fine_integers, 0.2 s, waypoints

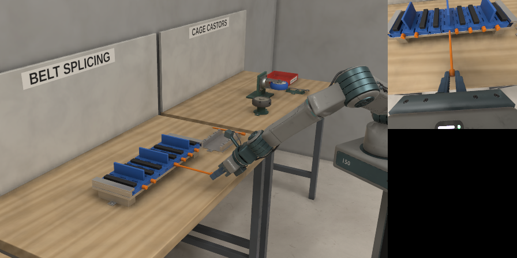R 596 -274 68, 33 -64 -69, -89 -46 1, 12. Base. Camera 1429 898 802, -50 -79 -36, -85 53 0
59608,-27415,6772,21958,-13190,9238,1242,0,0,0

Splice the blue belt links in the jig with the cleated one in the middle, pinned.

61683,-26939,5547,21986,-13191,9266,6,-1,0,-3
